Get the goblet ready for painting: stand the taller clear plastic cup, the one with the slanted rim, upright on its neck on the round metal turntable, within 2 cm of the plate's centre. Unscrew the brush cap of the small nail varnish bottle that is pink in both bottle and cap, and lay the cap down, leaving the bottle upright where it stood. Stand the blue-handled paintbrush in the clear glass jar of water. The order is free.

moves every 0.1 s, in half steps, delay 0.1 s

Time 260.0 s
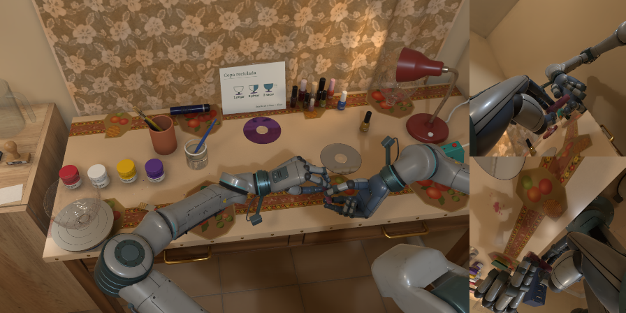C550 R554697386401509495510599488019t515531621i523565623m506565623r491530576l483531567e663662333 L552696394586550510450587498011t515466621i523441622m506439623r492471564l483469557e448666329

Rl500501502
Rl500501502
hold
Rt500506500i500493499m500496501
Rl500500501
Rt500506500m500495500
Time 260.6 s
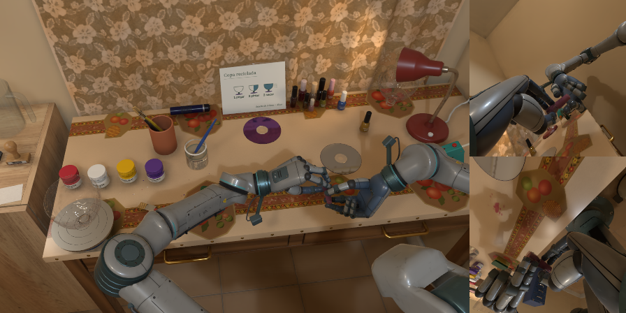C550 R555697386401509495510599488017t515531622i524563623m506564623r491531578l482532570e663662332 L552696394586550510450587498011t515466621i523441622m506439623r492471564l483469557e448666329

Rt500500499i500501500m500494499
Rm500494499
Rt501507498i500497499m500498499
Rt502516495i499493498m499496497r500499496l501500498
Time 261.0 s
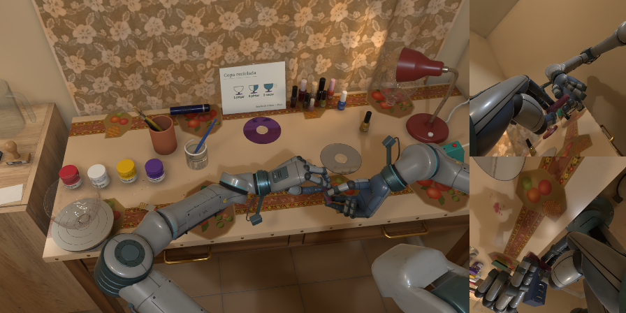C550 R555697386401509495510599488012t514533622i524561623m507558623r491531578l482532570e663662332 L552696394586550510450587498011t515466621i523440622m506439623r492471564l483469557e448666329

Rt503523491i498490497m499492495l502499496
Rt503522491i498489497m499489495r500499496
Rr500499496l502499496
Rr500499496l501499496
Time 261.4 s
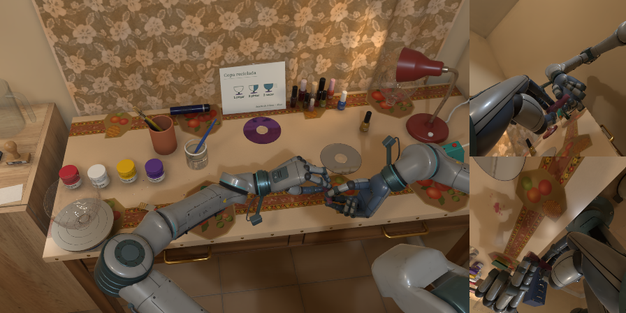C550 R555697386401509495510599488009t514536622i524560622m506559622r491530575l483531567e663662332 L552696394586550510450587498011t515466621i523440622m506439623r492471564l483469557e448666329

Rr500499496l501499496
Rr500499496l501500496
Rr500499496l501500497 Lt501488496i499505499m500506498r500500499
Rr500499496l501500497 Lt500496499i500502500m500502499l500500501
